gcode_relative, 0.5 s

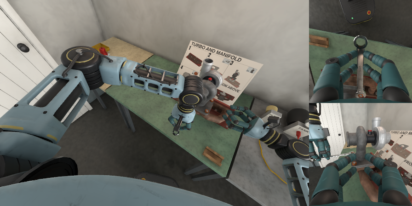R 444 -257 202, 58 82 -5, 82 -58 0, 18, tips 19 -17 132, 19 17 131, -19 17 131, -19 -17 131. L 371 -53 160, 1 -2 -100, 28 96 -1, 10, tips 18 13 130, 19 -13 131, -19 -14 131, -19 13 131. Base. Head 11 54. Camera 124 12 633, 57 12 -81, 20 -98 0

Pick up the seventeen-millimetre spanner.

T1 G91 G1 X0.0 Y0.3 Z0.1 A0.0 B0.0 C0.0 S18.0
T2 G91 G1 X16.6 Y33.2 Z0.2 A-0.1 B0.0 C-14.5 S0.0
